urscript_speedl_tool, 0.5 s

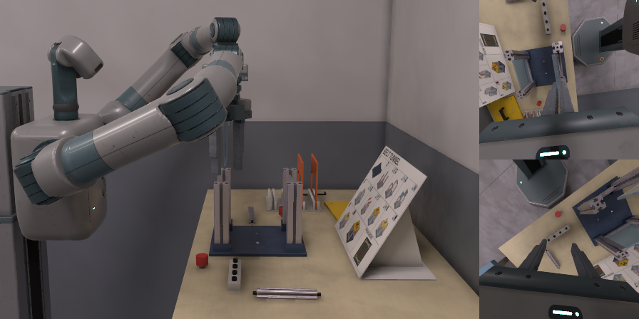R -31 303 1412, 0 100 0, 69 0 73, 64. L -40 227 1676, 0 100 -2, -100 0 2, 5. Base. Camera 580, 0 20 98, 100 0 0

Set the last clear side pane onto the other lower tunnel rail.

speedl(in_tool([0.000, 0.001, 0.000, 0.00, 0.00, 0.00]), a=5) # right
rq_move(128) # right
speedl(in_tool([0.010, 0.005, 0.040, 0.00, -0.01, 0.00]), a=5) # left
rq_move(254) # left
set_base([0.000, 0.000, 0.000])
